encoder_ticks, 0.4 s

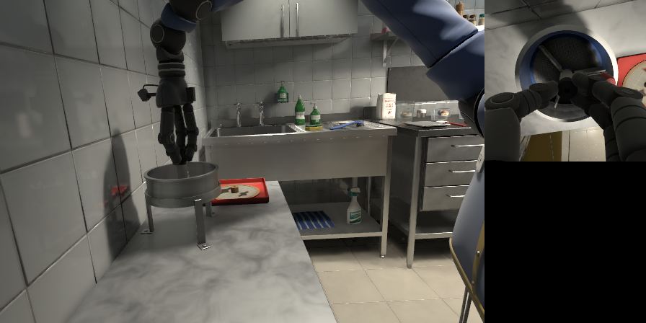R joints 142 9 -135 99 -48 45 -103, 757 7 1017, 1 0 -100, 16 -99 0, 16, tips 0 -20 176, 15 18 177, -15 19 177. Torso joints 488. Camera 345 583 1147, 39 -89 -22, -92 -39 -5
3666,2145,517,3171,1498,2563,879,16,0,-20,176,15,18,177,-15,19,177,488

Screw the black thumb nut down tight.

3617,2179,599,3156,1378,2530,1382,1,0,-2,169,15,4,172,-15,6,172,488
